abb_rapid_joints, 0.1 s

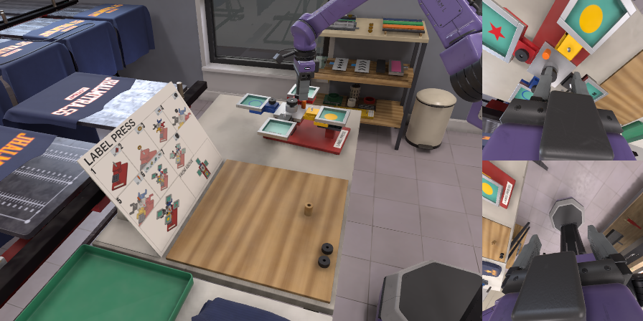R joints 128 20 89 101 89 115 -136, 358 11 390, 0 0 -100, 0 -100 0, 94. L joints 134 2 -24 87 36 -59 -123, 540 404 166, 1 0 -100, -96 29 -1, 40. Torso joints 767. Base. Camera -416 963 693, 76 -27 -59, -35 -93 -4
T_ROB_R: MoveAbsJ [128.1,19.6,88.7,101.4,89.3,115.2,-135.6], vmax, fine, tool0;
T_ROB_R: g_MoveTo 94.0;
T_ROB_L: MoveAbsJ [133.8,2.2,-23.7,86.7,36.3,-59.3,-122.8], vmax, fine, tool0;
T_ROB_L: g_MoveTo 40.4;
Set_torso [767.5];
Set_base [0.0,0.0,0.0];

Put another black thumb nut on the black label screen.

T_ROB_R: MoveAbsJ [128.1,19.7,88.7,101.5,89.3,115.2,-135.5], vmax, fine, tool0;
T_ROB_L: MoveAbsJ [138.0,0.2,-30.0,100.4,42.2,-52.8,-110.0], vmax, fine, tool0;
Set_base [-0.2,0.0,0.0];
